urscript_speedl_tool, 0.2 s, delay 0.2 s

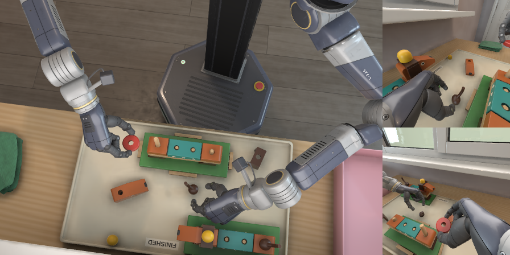R -149 868 223, 56 82 -5, -8 -1 -100, 22, tips 15 20 124, 15 70 125, 6 44 65, -10 40 58, -21 40 53. L 33 982 109, -42 82 38, 68 1 74, 25, tips 15 -19 124, 15 -74 126, 7 -43 74, -10 -40 66, -21 -39 60. Base. Camera 1053, 0 96 29, 100 0 0

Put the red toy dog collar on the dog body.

speedl(in_tool([0.081, -0.017, 0.075, 0.18, 0.00, -0.25]), a=5) # right
rq_move(234) # right
set_thumb([-0.005, -0.042, 0.009]) # right
set_index([-0.009, 0.036, 0.007]) # right
set_middle([0.000, 0.000, 0.000]) # right
set_ring([-0.005, 0.003, -0.005]) # right
set_little([-0.003, 0.008, -0.007]) # right
speedl(in_tool([-0.001, 0.001, -0.001, 0.00, 0.00, 0.00]), a=5) # left
rq_move(189) # left
set_thumb([0.000, 0.000, 0.000]) # left
set_index([0.000, 0.000, 0.000]) # left
set_middle([0.000, 0.000, 0.000]) # left
set_ring([0.000, 0.000, 0.000]) # left
set_little([0.000, 0.000, 0.000]) # left
set_base([0.000, 0.000, 0.00])
